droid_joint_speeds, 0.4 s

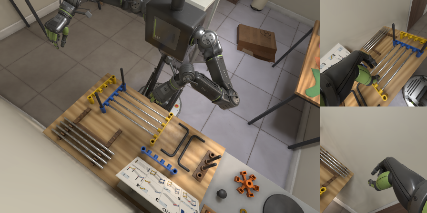R joints 41 81 -19 119 66 -58 26, 498 -361 403, 42 0 -91, 89 18 42, 7, tips 15 31 125, 16 63 125, 6 43 74, -10 40 66, -22 39 59. L joints 54 53 -36 130 74 -90 45, 391 157 302, -16 -16 -97, -92 38 9, 28, tips 15 -25 125, 24 -68 126, 6 -68 126, -10 -40 66, -22 -39 59. Torso joints 453. Base. Camera 793 339 1037, -43 -17 -89, -55 83 11

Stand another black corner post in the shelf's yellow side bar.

[0.00, 0.00, 0.00, 0.00, 0.00, 0.00, 0.00, 0.93, 0.000, 0.000, 0.000, 0.000, 0.000, 0.000, 0.000, 0.000, 0.000, 0.000, 0.000, 0.000, 0.000, 0.000, 0.000, -0.23, 0.54, 0.26, -0.21, 0.10, 0.12, 0.00, 0.70, 0.000, 0.000, 0.000, 0.000, 0.000, 0.000, 0.000, 0.000, 0.000, 0.000, 0.000, 0.000, 0.000, 0.000, 0.000, 0.000, 0.000, 0.000, 0.000]
